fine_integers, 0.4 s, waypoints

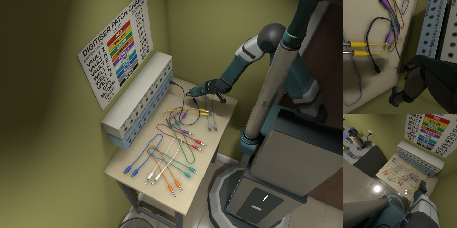R 178 518 947, 63 36 -69, -61 77 -16, 30, tips 16 16 109, 16 78 109, 6 43 74. Base. Camera -654 192 2004, 49 29 -82, 46 -89 -4
17753,51797,94660,-8432,21811,1467,2972,1633,1586,10878,1612,7785,10943,610,4332,7382,0,0,0

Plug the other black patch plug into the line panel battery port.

18093,52781,89657,-6964,21631,3274,1793,1696,2383,10646,1765,6750,10798,634,4336,7358,2,2,1
